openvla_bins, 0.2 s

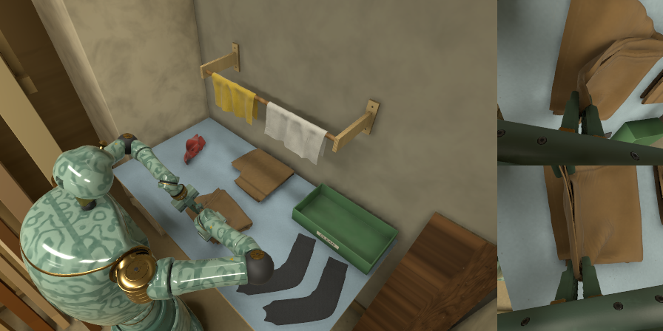R -135 271 1236, 4 35 94, 67 -70 23, 8. L -226 198 1312, 44 63 63, 67 -71 24, 6. Base. Camera 1158, -2 -71 -70

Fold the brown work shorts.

119 142 132 128 125 128 13 120 141 132 127 127 129 9 128 128 128
